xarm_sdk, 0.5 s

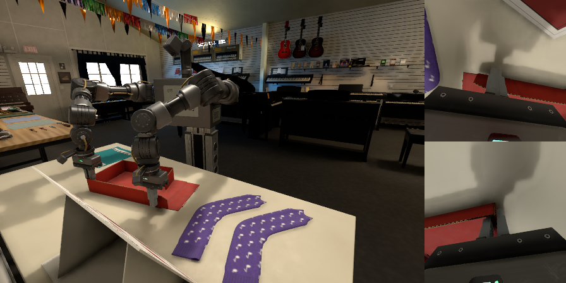R 596 -184 841, 0 0 -100, 4 -100 0, 9. L 625 164 841, 0 0 -100, 4 -100 0, 0. Base. Camera 1098 591 1254, -88 -37 -30, -38 92 -2
right.set_servo_cartesian([596.5, -184.4, 840.9, 179.9, -0.3, 2.2])
right.set_gripper_position(67)
left.set_servo_cartesian([625.4, 164.2, 841.1, 179.7, -0.2, 2.0])
left.set_gripper_position(0)
base.move(0.0, 0.0, 0.0)

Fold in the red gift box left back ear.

right.set_servo_cartesian([596.4, -185.5, 833.7, 179.9, 0.2, 2.1])
right.set_gripper_position(0)
left.set_servo_cartesian([581.5, 164.5, 841.8, 180.3, 0.3, 2.0])
